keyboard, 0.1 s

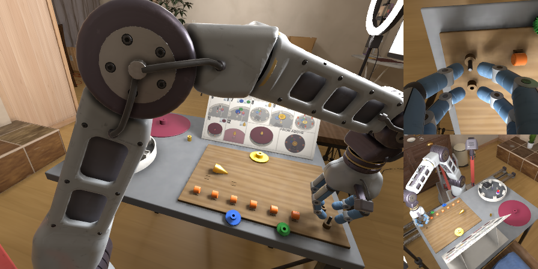R 316 361 328, 5 99 14, -94 0 33, 16, tips 18 -16 147, 18 16 147, -18 16 147, -18 -16 147. Base. Camera 1168, 2 48 88, 100 -5 0

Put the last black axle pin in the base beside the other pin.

> x1
